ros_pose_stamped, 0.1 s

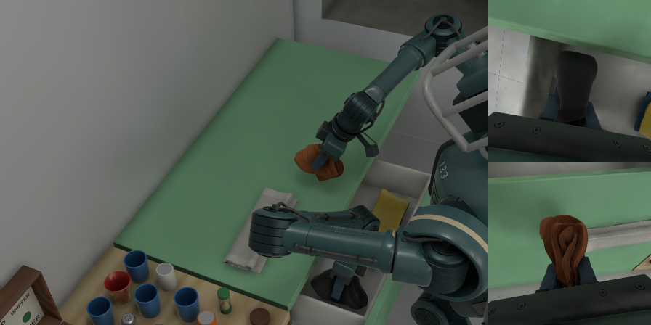R 479 -77 888, 47 13 -88, -27 96 0, 24. L 308 131 724, 14 23 -96, 13 -97 -21, 26. Base. Camera -207 1096 2174, 45 -58 -68, -83 -55 -8
right_pose: {position: {x: 0.4788, y: -0.0767, z: 0.8879}, orientation: {x: -0.133, y: 0.959, z: 0.035, w: 0.247}}
right_gripper: {position: 0.0240}
left_pose: {position: {x: 0.3079, y: 0.1305, z: 0.7242}, orientation: {x: -0.989, y: -0.059, z: -0.079, w: 0.110}}
left_gripper: {position: 0.0262}
base: {forward: 0.0000, left: 0.0000, turn_left: 0.000}

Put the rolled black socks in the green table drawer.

right_pose: {position: {x: 0.4789, y: -0.0768, z: 0.8881}, orientation: {x: -0.133, y: 0.959, z: 0.035, w: 0.247}}
right_gripper: {position: 0.0221}
left_pose: {position: {x: 0.3084, y: 0.1345, z: 0.7172}, orientation: {x: -0.990, y: -0.058, z: -0.071, w: 0.112}}
left_gripper: {position: 0.0254}
base: {forward: 0.0001, left: -0.0001, turn_left: 0.000}
